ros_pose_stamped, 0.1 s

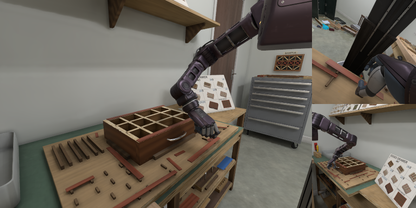R 242 -53 69, -4 -16 -99, -98 22 0, 18, tips 14 18 91, 14 61 92, 5 36 62, -8 34 56, -18 33 50. Base. Camera 106 458 322, 57 -78 -25, -81 -59 0
pose: {position: {x: 0.2420, y: -0.0527, z: 0.0687}, orientation: {x: 0.623, y: -0.778, z: 0.052, w: 0.067}}
gripper: {position: 0.0177}
thumb: {thumb_x: 0.0136, thumb_y: 0.0182, thumb_z: 0.0906}
index: {index_x: 0.0137, index_y: 0.0607, index_z: 0.0921}
middle: {middle_x: 0.0055, middle_y: 0.0364, middle_z: 0.0619}
ring: {ring_x: -0.0081, ring_y: 0.0336, ring_z: 0.0555}
little: {little_x: -0.0179, little_y: 0.0329, little_z: 0.0499}
base: {forward: 0.0000, left: 0.0000, turn_left: 0.000}

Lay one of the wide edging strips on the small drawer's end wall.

pose: {position: {x: 0.2373, y: -0.0529, z: 0.0460}, orientation: {x: 0.638, y: -0.765, z: 0.053, w: 0.066}}
gripper: {position: 0.0178}
thumb: {thumb_x: 0.0139, thumb_y: 0.0182, thumb_z: 0.0905}
index: {index_x: 0.0133, index_y: 0.0607, index_z: 0.0924}
middle: {middle_x: 0.0055, middle_y: 0.0365, middle_z: 0.0612}
ring: {ring_x: -0.0081, ring_y: 0.0336, ring_z: 0.0548}
little: {little_x: -0.0178, little_y: 0.0330, little_z: 0.0499}
